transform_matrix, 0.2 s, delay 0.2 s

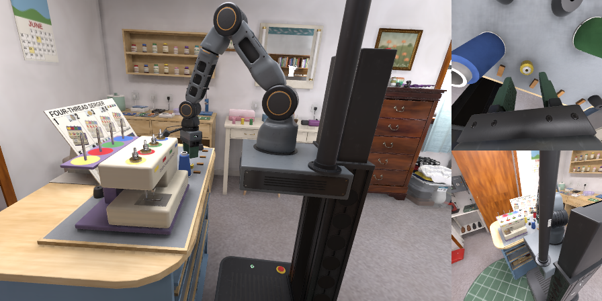R 398 -114 81, 0 0 -100, 66 -75 0, 44. Base. Camera 179 744 406, 8 -94 -33, -99 -10 5
matrix: 0.754 0.657 -0.002 0.398 0.657 -0.754 0.001 -0.114 -0.001 -0.002 -1.000 0.081; gripper: 0.044
base: 0.000 0.000 0.000

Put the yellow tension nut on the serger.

matrix: 0.754 0.657 -0.002 0.398 0.657 -0.754 0.003 -0.114 0.001 -0.004 -1.000 0.077
